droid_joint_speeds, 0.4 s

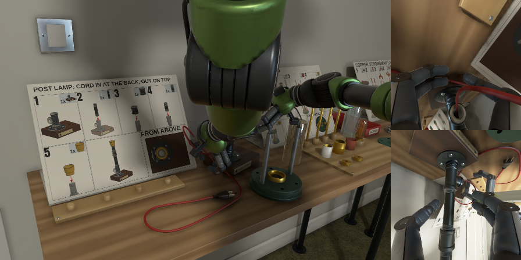R joints 20 -6 88 63 -37 166, 552 -214 158, 42 69 -59, -89 44 -12, 60, tips 0 -39 145, 12 38 146, -12 38 147. L joints -41 17 50 -70 -43 -68, 560 -84 40, 37 -17 -91, 89 36 29, 24, tips 0 21 129, 12 -20 130, -12 -20 130. Torso joints 817. Base. Camera -97 335 451, 81 -46 -36, -48 -88 5

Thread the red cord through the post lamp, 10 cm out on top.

[0.00, -0.01, 0.01, 0.00, 0.00, 0.00, 0.52, 0.000, 0.000, 0.000, 0.000, 0.000, 0.000, 0.000, 0.000, 0.000, -0.05, -0.01, 0.21, 0.20, -0.22, -0.57, 0.81, 0.000, 0.000, 0.000, 0.000, 0.000, 0.000, 0.000, 0.000, 0.000, 0.000, 0.000, 0.000, 0.000]
